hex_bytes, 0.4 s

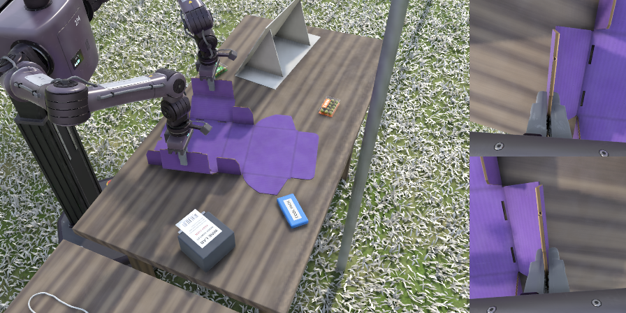R -216 1043 969, -1 100 -7, -20 -7 -98, 2. L -141 1042 1330, 1 100 7, -20 7 -98, 2. Base. Camera 1156, -4 73 68, 100 6 0

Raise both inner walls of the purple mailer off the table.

7F95AF6C26818017E8FFF7F9A536BD9808047FEFEF800800800
